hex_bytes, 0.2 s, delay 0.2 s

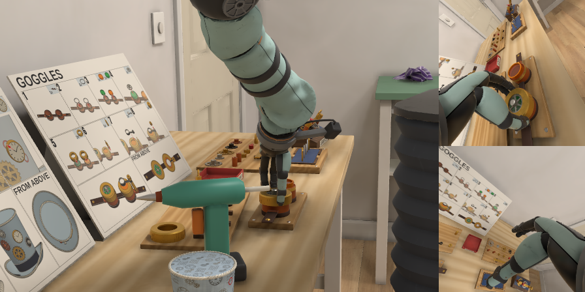R 128 -32 1238, 0 100 0, -81 0 58, 81, tips 13 -10 103, 18 89 104, 3 90 105. L 86 325 1059, -1 100 0, 20 0 -98, 49, tips 12 -9 105, 19 -70 106, 5 -70 105. Camera 374, -1 22 98, 100 3 0

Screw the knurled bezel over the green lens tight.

8018008008008008000008008008008008008008008008007FC8048047FA7F9D2A94E800800800800800800800800800
